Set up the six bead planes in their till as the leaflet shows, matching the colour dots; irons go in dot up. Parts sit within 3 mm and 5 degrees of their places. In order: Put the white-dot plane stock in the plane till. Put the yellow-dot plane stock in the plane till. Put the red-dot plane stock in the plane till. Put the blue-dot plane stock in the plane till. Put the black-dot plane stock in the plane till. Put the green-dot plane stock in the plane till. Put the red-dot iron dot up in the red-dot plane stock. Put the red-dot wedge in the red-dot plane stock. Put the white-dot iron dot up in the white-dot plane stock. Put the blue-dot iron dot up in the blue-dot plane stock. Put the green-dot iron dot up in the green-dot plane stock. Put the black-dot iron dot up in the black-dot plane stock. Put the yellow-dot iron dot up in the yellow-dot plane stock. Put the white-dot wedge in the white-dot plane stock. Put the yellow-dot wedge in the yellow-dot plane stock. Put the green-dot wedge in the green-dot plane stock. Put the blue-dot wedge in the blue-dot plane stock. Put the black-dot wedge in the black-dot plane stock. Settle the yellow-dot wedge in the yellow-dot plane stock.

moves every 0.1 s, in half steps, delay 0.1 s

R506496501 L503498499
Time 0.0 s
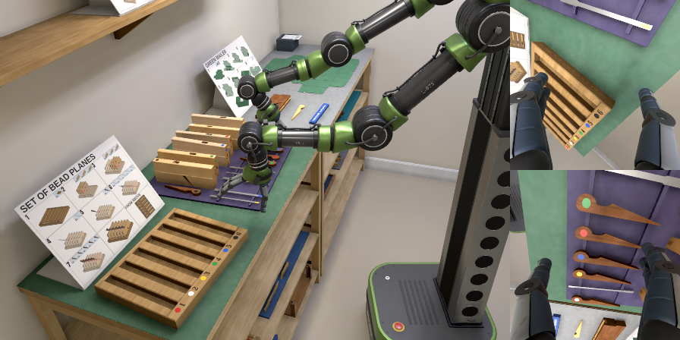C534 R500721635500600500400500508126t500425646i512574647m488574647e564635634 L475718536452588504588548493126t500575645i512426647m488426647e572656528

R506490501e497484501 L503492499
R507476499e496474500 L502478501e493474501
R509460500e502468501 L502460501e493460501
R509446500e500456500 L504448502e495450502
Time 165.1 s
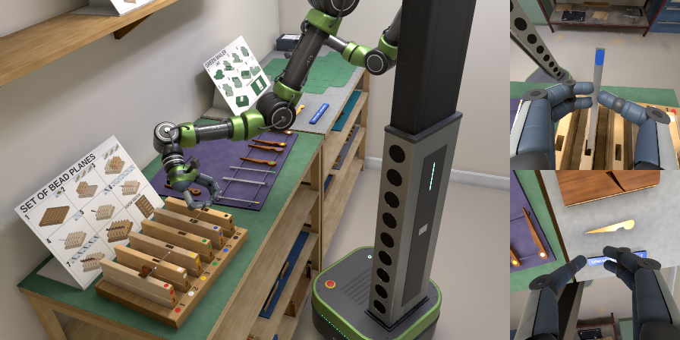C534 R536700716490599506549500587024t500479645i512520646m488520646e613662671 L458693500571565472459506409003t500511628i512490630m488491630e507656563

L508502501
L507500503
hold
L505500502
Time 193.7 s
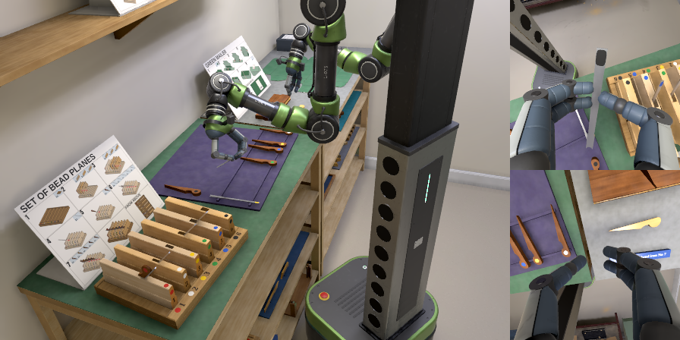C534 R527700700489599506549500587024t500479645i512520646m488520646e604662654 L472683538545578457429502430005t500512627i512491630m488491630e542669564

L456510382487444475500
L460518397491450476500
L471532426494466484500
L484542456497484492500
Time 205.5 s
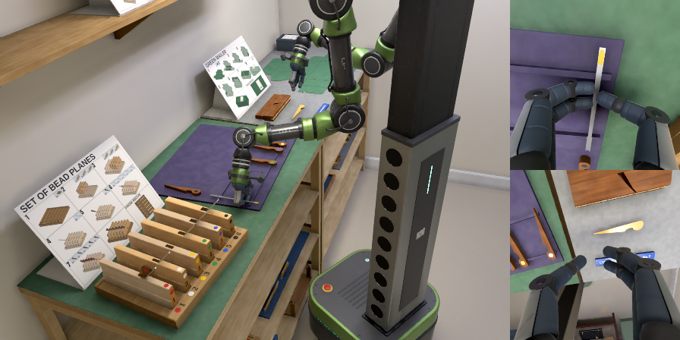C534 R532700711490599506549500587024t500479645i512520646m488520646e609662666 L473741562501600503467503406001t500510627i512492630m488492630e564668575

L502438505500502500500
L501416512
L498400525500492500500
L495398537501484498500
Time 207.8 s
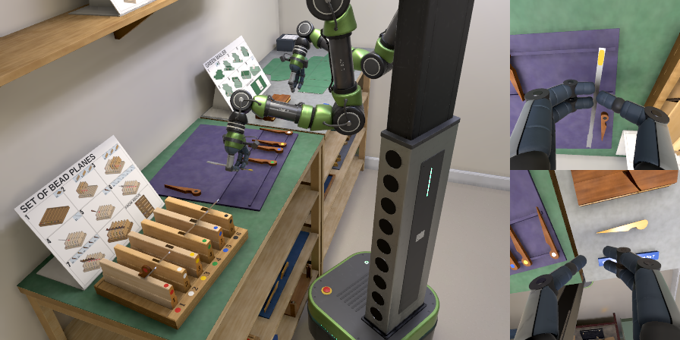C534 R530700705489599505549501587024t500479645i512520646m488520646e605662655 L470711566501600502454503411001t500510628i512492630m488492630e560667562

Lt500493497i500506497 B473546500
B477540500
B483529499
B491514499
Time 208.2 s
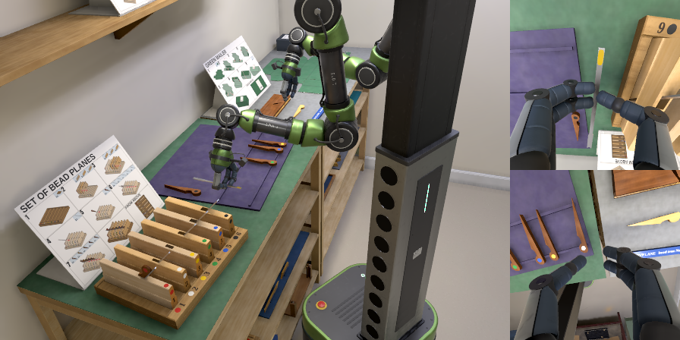C534 R519699681490599507549499587024t500479645i512520646m488520646e597661637 L460713543502600504454504411001t500510628i512492630m488492630e552667544

L511494516497500501500
hold
hold
hold
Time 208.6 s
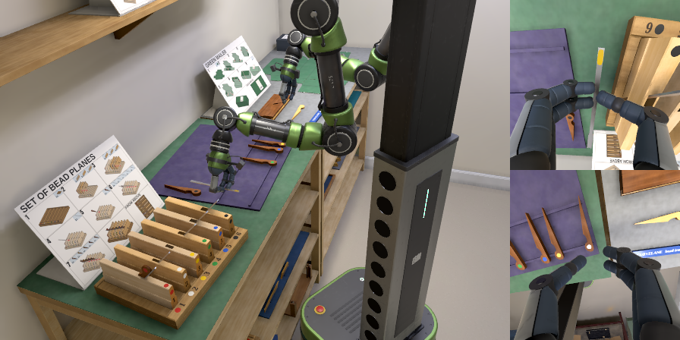C534 R521700683489599506549500587024t500479645i512520646m488520646e597662637 L461712544501600503454503411001t500510628i512492630m488492630e552667543

hold
hold
hold
hold
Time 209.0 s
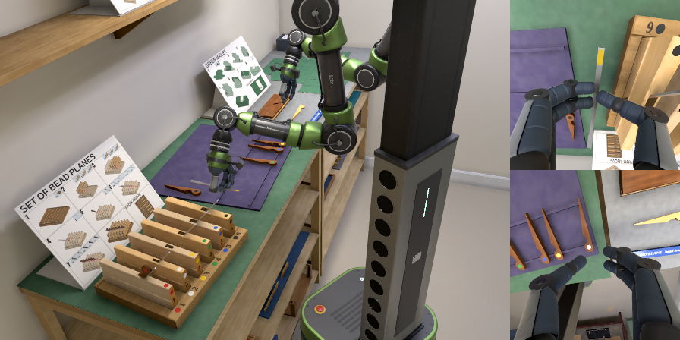C534 R520700681490599506549500587024t500479645i512520646m488520646e597662636 L460712542501600503454503411001t500510628i512492630m488492630e552667543

hold
hold
hold
R488520497500498496500t500501500i500499500m500499500 L507466488497506492500
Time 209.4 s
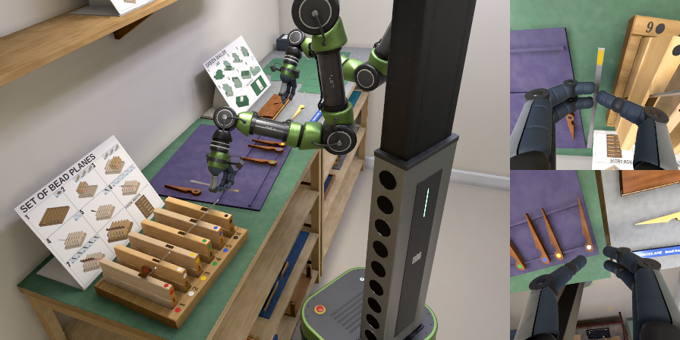C534 R520700682490599506549500587024t500479645i512520646m488520646e597662636 L460712543501600503454503411001t500510628i512492630m488492630e552667543

R475542498499496493500t500502500i500498500m500498500 L510432478490512483500
R459566499499494488500t500499500i500501500m500500501 L510402463486518472500
R454580501498494486500t500500501i500500501m500500501 L507394450481518468500
R454584501498494486500i500501500m500501500 L501398433479516464500
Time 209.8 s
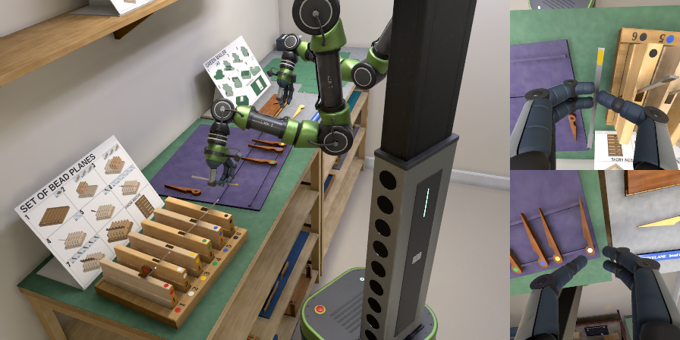C534 R515708682495600505547498588023t500479645i512519646m488519647e590658639 L462701538512599497448504415001t500510628i512492630m488492630e544669544

R462580501498496490500t500501500m500500499 L494408419478512462500
R475572498499496493500i500499500 L483428401478508462500
R488560497 L475446388477504464500
R496538498 L467468381478498466500
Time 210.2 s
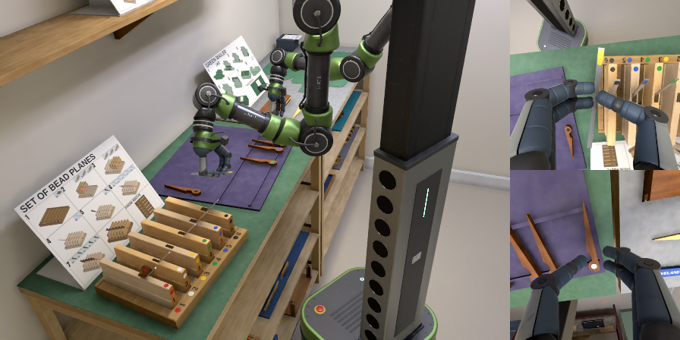C534 R508723682502600503544497590022t500480645i512520647m488519646e582653644 L460685524533593482443505418001t500510628i512492630m488492630e528669546

L462484378479494469500
L457496379481490470500
L456502378482488472500
L454504377482486472500
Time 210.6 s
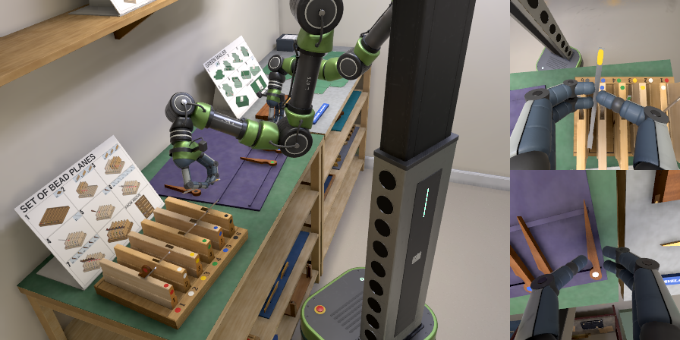C534 R508726682502600503544496590022t500480645i512519647m488519646e582653644 L453683502551582474447506415001t500510628i512492630m488492630e512666542

L455506380483484473500
L458512387485486474500
L464520403487490479500
L475532432491494485500
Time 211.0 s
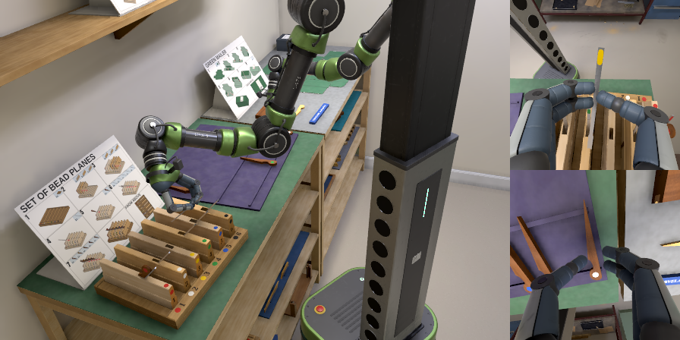C534 R508726682502600503544496590022t500480645i512519647m488519646e582653644 L445684481567569473457507410001t500510628i512492630m488492630e496660534

L485540460
L495534482496500498500
hold
hold
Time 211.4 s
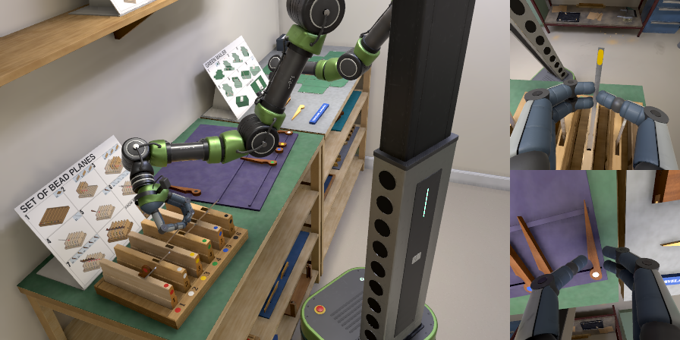C534 R508726682502600503544496590022t500480645i512519647m488519646e582653644 L442690474571564472459506409001t500510628i512492630m488492630e492657532

hold
hold
hold
hold
hold
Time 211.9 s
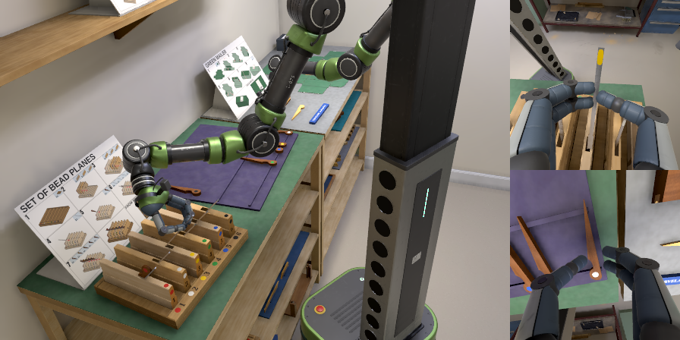C534 R508726682502600503544496590022t500480645i512519647m488519646e582653644 L442691474571565472459505409001t500510628i512492630m488492630e492658532

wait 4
R502512496500492500500 L508504497
R501526494500486500500 L512510497
R501534494500482500500 L518512495
R500534496500484500500 L515510496
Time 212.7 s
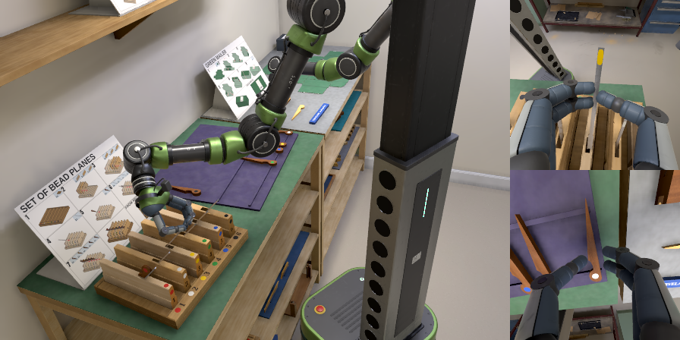C534 R508728682502600503541496591022t500480645i512519647m488519646e581652645 L443691474571564472459506409001t500510628i512492630m488492630e493658532

R501526498 L512506497
R503522497499494502500 L509502500
R503518499 L508500501
R503518499 L507500503
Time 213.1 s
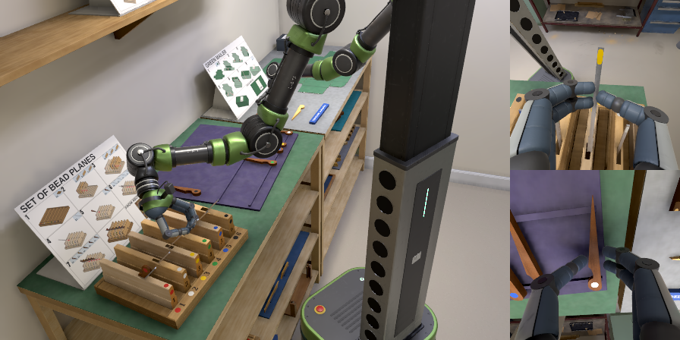C534 R507734681501600503533497594022t500480645i512519647m488519646e578649647 L444693473571565472459505409001t500510628i512492630m488492630e495659532

L507500503
L505500502
L503504499
L501506498
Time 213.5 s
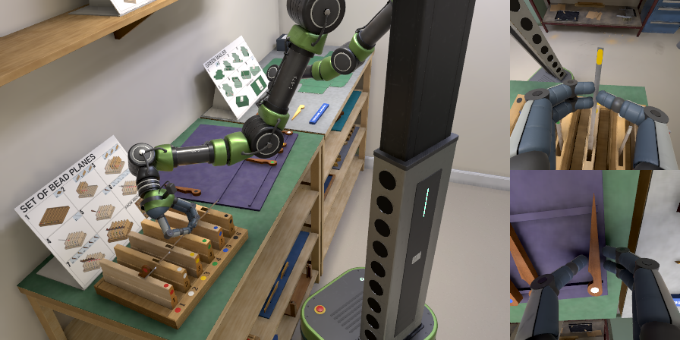C534 R507736681501600503533497594022t500480645i512519647m488519646e577648647 L445693474571564472459505409001t500510628i512492630m488492630e495659533

hold
hold
hold
Rt500504500i500495500m500497500 L497510503
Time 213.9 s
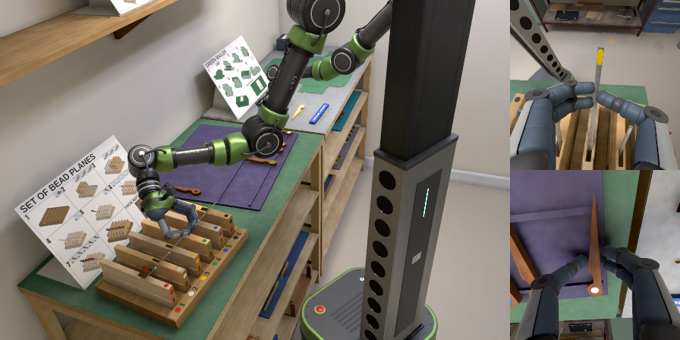C534 R507736681501600503533497594022t500480645i512519647m488519646e577648647 L445694474571565472459505409001t500510628i512492630m488492630e495659532

Rt500505500i500494500m500496500 L488522508
L476534514
Rt500505500i500494499m500496500 L470540518501498503500
R503500499t500499500i500499499m500496500 L467546520t500493496i500506497m500506497
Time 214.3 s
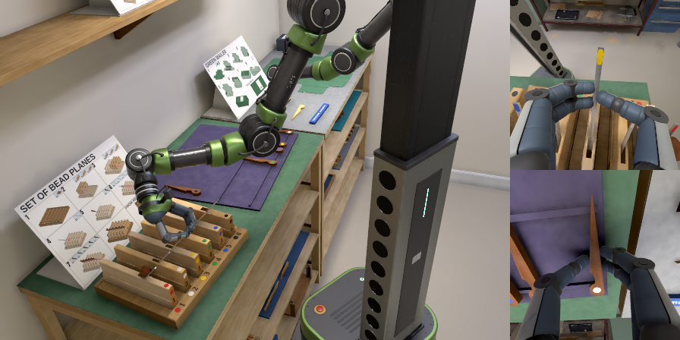C534 R507736681501600503533497594014t500484646i512514647m488516646e577648647 L441700476571564472459506409001t500510628i512492630m488492630e491657532

Rt500501499i500498499m500501500 L465548520498498504500
Rt500507497i500494498m500497499 L468548519
Rt500513495i500491497m500493497 L472542518
Rt500516494i500488496m500489496 L476536516
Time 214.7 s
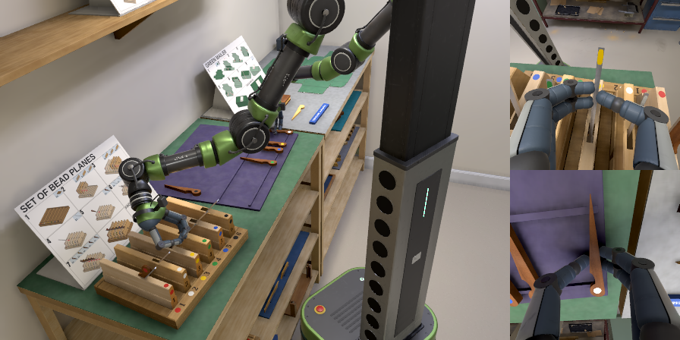C534 R507736681501600503533497594012t500486645i512513647m488515646e577648647 L435709479571565472460504409001t500510628i512492630m488492630e484653532

Rt500514494i500488495 L481528513
Rm500488495 L489516506
L497506503
hold
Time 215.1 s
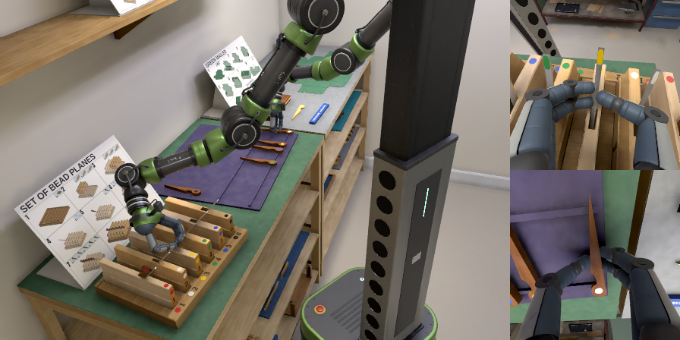C534 R507737681501600503533497594010t500487645i512513646m488515646e577648647 L432713481571565472460504409001t500510628i512492630m488492630e480650532

hold
hold
hold
R503476499t500514494i500487495m500488495 Lt500495497i500505498m500505497
R502454496i500486495m500487495 Lt500498499i500502499m500502499
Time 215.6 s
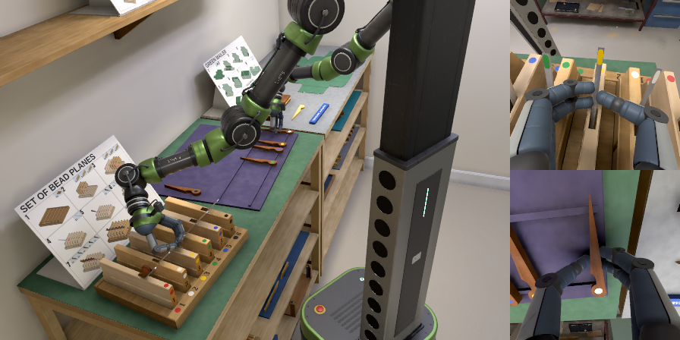C534 R507736681501600503533497594010t500487645i512513646m488515646e578649647 L432713481570565472460504409001t500510628i512492630m488492630e480650532

R499424488499500502500 L503498499t500501500i500499500m500499500
R492408473495502502500t500515494 Lt500502500i500498500m500498500
R478410445489506506500 Lt500503500i500497500m500497500
R466426417481510509500 L502494501t500503500i500497500m500497500
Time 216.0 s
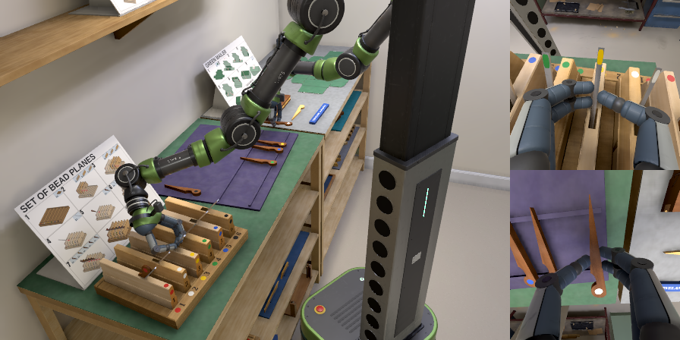C534 R505721677499600500534500594010t500487645i512513647m488515646e581653642 L432713481570565472460504409005t500512628i512490631m488490631e480650532

R456448396477514512500 L494480504
R450460386474514515500 L487462510i500497500m500497500
R449468383474514515500 L481442518502500501500t500501501
R448470385473514517500 L482430525507500505500t500504501i500495500m500495500
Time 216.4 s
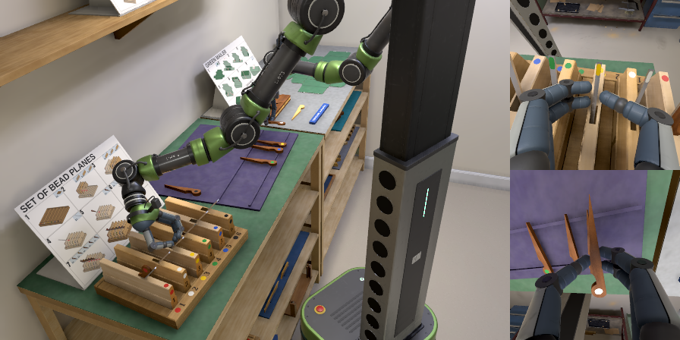C534 R496713657491599487541516590010t500487645i512513647m488515646e583656636 L429707482570565472460504409011t500514628i512487631m488486631e480650533

R450472384471514516500 L496432538517500512500t500505501i500495500m500495500
R450472384471514516500 L513440550526502520500
R451472382474514515500 L531452559534502526500
R449472382474514515500 L539460561538502528500t500501500
